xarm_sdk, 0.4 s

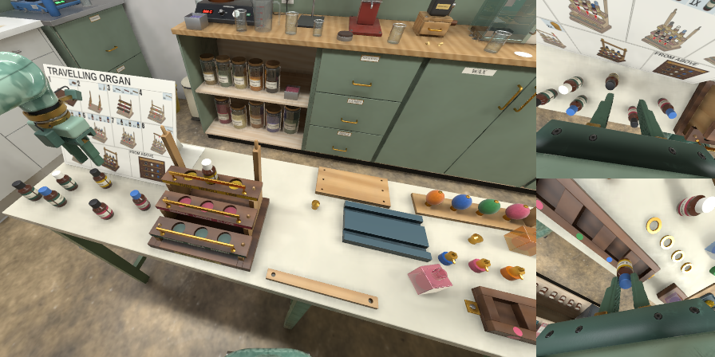R 190 -655 120, -13 -12 -99, 67 -74 0, 19. L 570 467 126, -1 0 -100, -23 -97 1, 41. Base. Head 0 50. Camera 172 0 519, 64 0 -77, 0 -100 0
right.set_servo_cartesian([189.5, -655.3, 120.2, 179.8, 9.9, 42.2])
right.set_gripper_position(149)
left.set_servo_cartesian([569.5, 466.7, 125.8, 179.6, 0.5, -13.4])
left.set_gripper_position(320)
base.move(0.0, 0.0, 0.0)
head.move(0.0, 49.9)

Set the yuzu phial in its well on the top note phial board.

right.set_servo_cartesian([240.8, -569.2, 131.7, 180.3, 9.6, 25.6])
right.set_gripper_position(0)
left.set_servo_cartesian([581.4, 501.3, 109.6, 180.1, 0.2, -13.5])
base.move(0.0, 0.1, 0.0)
